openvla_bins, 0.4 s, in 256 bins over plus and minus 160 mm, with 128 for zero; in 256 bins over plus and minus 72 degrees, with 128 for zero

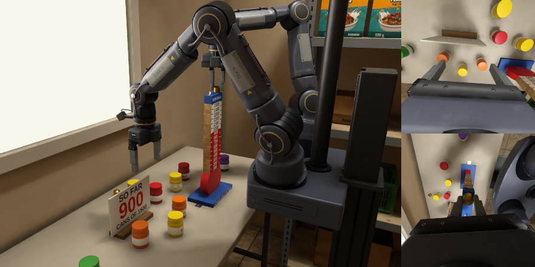R 61 -173 1208, -1 95 30, 96 10 -27, 25. L -175 92 1051, -1 95 30, 46 -26 85, 107. Base. Camera 626, 1 -95 -30

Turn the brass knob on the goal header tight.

128 128 128 128 159 138 35 128 128 128 128 128 128 248 128 128 128
